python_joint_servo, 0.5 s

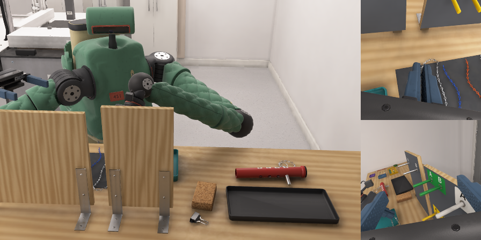R joints -6 71 53 128 -81 52 1, 558 -512 357, 86 50 -7, 50 -86 4, 110. L joints 77 8 -61 113 -120 83 35, 632 -279 146, 36 -62 -70, -87 -50 0, 4. Torso joints 452. Camera 1624 -760 764, -73 53 -44, 58 81 1
right.servo_j([-0.113, 1.242, 0.928, 2.231, -1.410, 0.899, 0.011])
right.gripper.move(0.110)
left.servo_j([1.344, 0.141, -1.060, 1.980, -2.103, 1.456, 0.610])
left.gripper.move(0.004)
torso.move(0.452)

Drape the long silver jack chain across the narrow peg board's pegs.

right.servo_j([-0.112, 1.242, 0.928, 2.232, -1.410, 0.900, 0.012])
left.servo_j([1.508, 0.033, -1.003, 1.783, -2.093, 1.519, 0.664])
left.gripper.move(0.000)
